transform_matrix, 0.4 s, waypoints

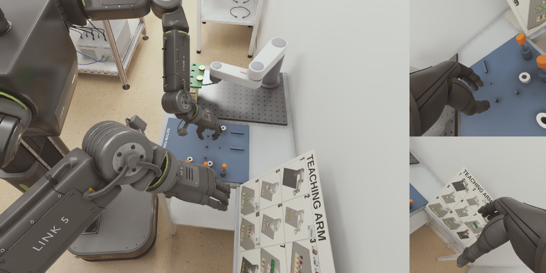R 443 -301 355, 0 0 -100, 100 0 0, 81, tips 13 -10 103, 18 89 104, 3 90 105, -11 90 102, -24 88 86. L 495 19 73, -1 1 -100, -100 -7 1, 27, tips 13 -19 104, 20 -59 105, 5 -59 105, -8 -34 56, -18 -33 50. Base. Camera 439 -487 807, 5 57 -82, 100 -5 2
right matrix: 0.002 1.000 0.004 0.443 1.000 -0.002 0.002 -0.301 0.002 0.004 -1.000 0.355; gripper: 0.081; thumb: 0.013 -0.010 0.103; index: 0.018 0.089 0.104; middle: 0.003 0.090 0.105; ring: -0.011 0.090 0.102; little: -0.024 0.088 0.086
left matrix: 0.073 -0.997 -0.009 0.495 -0.997 -0.073 0.008 0.019 -0.008 0.008 -1.000 0.073; gripper: 0.027; thumb: 0.013 -0.019 0.104; index: 0.020 -0.059 0.105; middle: 0.005 -0.059 0.105; ring: -0.008 -0.034 0.056; little: -0.018 -0.033 0.050
base: 0.000 0.000 0.000

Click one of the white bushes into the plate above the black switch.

right matrix: 0.002 1.000 0.003 0.443 1.000 -0.002 0.002 -0.301 0.002 0.003 -1.000 0.355
left matrix: -0.317 -0.948 0.004 0.502 -0.948 0.317 -0.003 -0.060 0.002 -0.005 -1.000 0.046; index: 0.020 -0.060 0.105; middle: 0.005 -0.060 0.105; ring: -0.008 -0.034 0.055; little: -0.018 -0.033 0.049
